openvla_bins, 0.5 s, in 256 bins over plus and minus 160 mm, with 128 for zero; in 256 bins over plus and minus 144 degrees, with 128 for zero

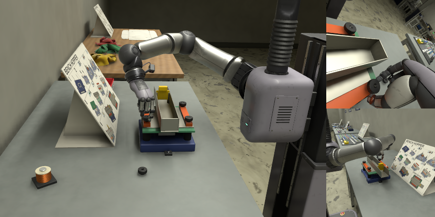R -55 22 1010, -4 92 39, 51 35 -78, 16, tips 9 21 104, 14 60 106, 6 38 53, -8 36 47. Base. Camera 522, 4 -92 -38

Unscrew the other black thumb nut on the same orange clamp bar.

128 125 127 126 175 147 63 130 127 128 127 128 128 127 127 134 128 127 133 128 128 128
